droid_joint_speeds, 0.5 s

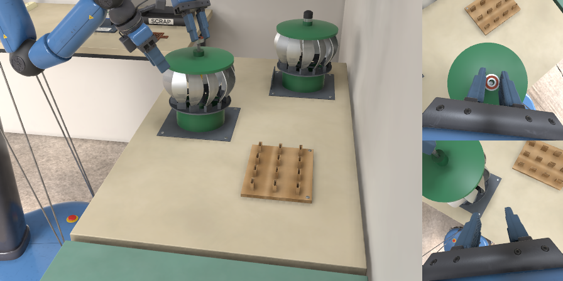R joints 21 9 123 22 -109 146, 512 -297 259, 46 21 -86, 42 -91 0, 46. L joints -28 38 79 16 -92 152, 620 -145 278, 24 -44 -87, -87 -49 0, 27. Torso joints 803. Base. Camera 604 -1564 750, 3 87 -50, 100 -4 -1

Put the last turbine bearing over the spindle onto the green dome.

[0.00, 0.00, 0.00, 0.00, 0.00, 0.00, 0.51, 0.01, -0.02, 0.02, 0.00, 0.01, -0.01, 1.00, 0.000, 0.000, 0.000, 0.000]
